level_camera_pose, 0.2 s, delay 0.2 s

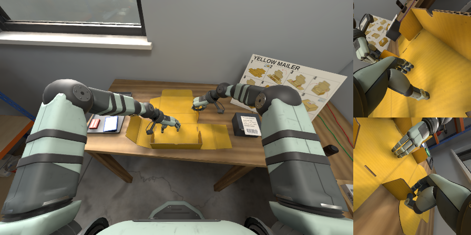R 120 565 500, 1 98 19, -99 -1 11, 0, tips 15 32 90, 16 44 92, 5 37 56, -8 34 51. L -34 609 392, 1 100 3, -99 2 -15, 72, tips 13 5 104, 17 -79 106, 3 -80 105, -11 -81 102. Base. Head 0 52. Camera 622, 0 78 62, 100 0 0
R530641375501598519401499511000t500500500i500500500m500500500r500500500 L492652348501600503401502485072t500500500i500500500m500500500r500500500 B500500500 E500500

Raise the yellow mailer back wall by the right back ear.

R530638370502596528400499509000t503517489i504483487m500500498r500500498 L491656348500600502401501485057t499494501i500499500m500501501
